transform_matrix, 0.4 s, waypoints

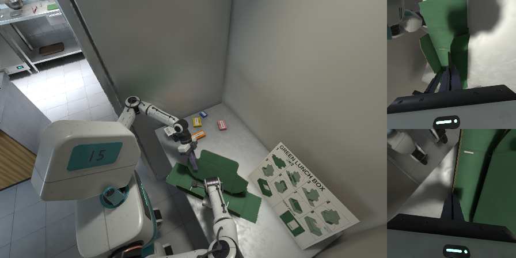R 425 -74 54, 3 2 -100, 77 64 4, 2. L 423 116 115, 4 -56 -83, 73 58 -35, 2. Base. Camera 252 -331 1066, 22 58 -78, 91 -41 -4
right matrix: -0.638 0.770 0.034 0.425 0.770 0.637 0.022 -0.074 -0.005 0.040 -0.999 0.054; gripper: 0.002
left matrix: -0.680 0.732 0.042 0.423 0.593 0.582 -0.557 0.116 -0.432 -0.353 -0.830 0.115; gripper: 0.002
base: 0.000 0.000 0.000

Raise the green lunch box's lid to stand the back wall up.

right matrix: -0.621 0.784 0.025 0.425 0.784 0.620 0.019 -0.073 -0.001 0.032 -0.999 0.041; gripper: 0.000
left matrix: -0.682 0.731 0.026 0.419 0.613 0.592 -0.523 0.114 -0.398 -0.341 -0.852 0.086; gripper: 0.000
